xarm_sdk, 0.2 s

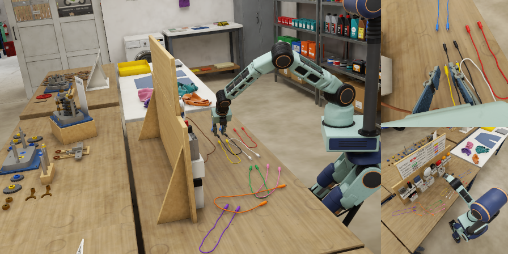R 622 -85 73, 21 -53 -82, -93 -36 0, 28. Base. Camera 286 1905 855, 22 -91 -34, -97 -20 -10
arm.set_servo_cartesian([622.1, -85.2, 72.9, -179.9, -35.0, -68.9])
arm.set_gripper_position(171)
base.move(0.0, 0.0, 0.0)

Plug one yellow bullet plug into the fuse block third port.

arm.set_servo_cartesian([622.8, -86.5, 49.0, -179.9, -35.0, -69.8])
